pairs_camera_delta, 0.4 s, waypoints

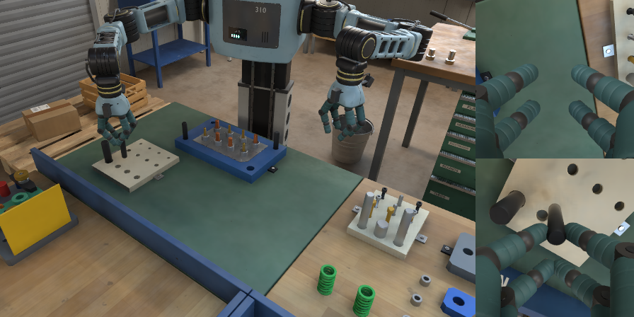R -330 -58 1079, -2 82 57, 100 5 -4, 10, tips 18 -12 130, 19 15 131, -19 5 131, -19 -6 131. L 258 -72 984, -1 82 58, 59 47 -66, 27, tips 18 21 131, 19 -22 131, -19 -21 131, -19 21 131. Base. Camera 1570, 1 -82 -57

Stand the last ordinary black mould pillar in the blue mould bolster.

R: position x=+129 y=-69 z=+100 rotation rx=+0.1 ry=+15.8 rz=+10.5 grip=-10 thumb thumb_x=+0 thumb_y=+10 thumb_z=-4 index index_x=+0 index_y=-15 index_z=-7 middle middle_x=+0 middle_y=-15 middle_z=-8 ring ring_x=+0 ring_y=+15 ring_z=-8 | L: position x=+0 y=-1 z=+0 rotation rx=-0.1 ry=+0.0 rz=+0.0 grip=+1 thumb thumb_x=+0 thumb_y=+0 thumb_z=+0 index index_x=+0 index_y=+0 index_z=+0 middle middle_x=+0 middle_y=+0 middle_z=+0 ring ring_x=+0 ring_y=+0 ring_z=+0 | base forward=+0 left=+0 turn_left=+0.0
